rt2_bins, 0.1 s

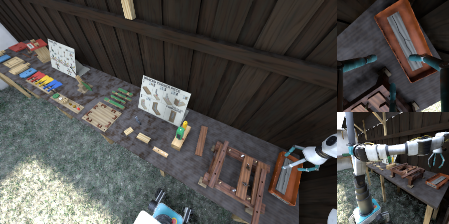R 683 -482 166, 1 0 -100, -92 -40 0, 85, tips 0 -49 200, 42 24 200, -42 24 199. Base. Camera 159 25 988, 49 29 -82, 50 -87 -1

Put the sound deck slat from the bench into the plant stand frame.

0 127 147 130 129 129 130 130 128 128 128 128 128 128 128 128 128 128 128 128
